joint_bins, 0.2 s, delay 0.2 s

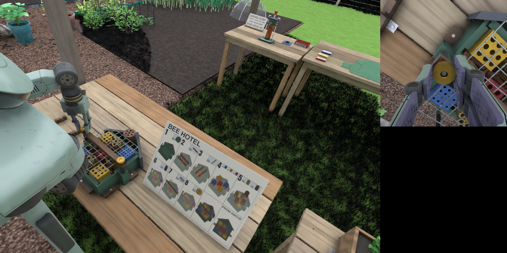R joints -118 104 59 138 57 99 -60, 420 188 161, 0 0 -100, 55 -83 0, 27. Torso joints 607. Base. Camera 80 -493 821, 65 34 -68, 54 -83 10

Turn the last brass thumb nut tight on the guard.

130 127 128 128 128 130 210 45 128 128 128 128
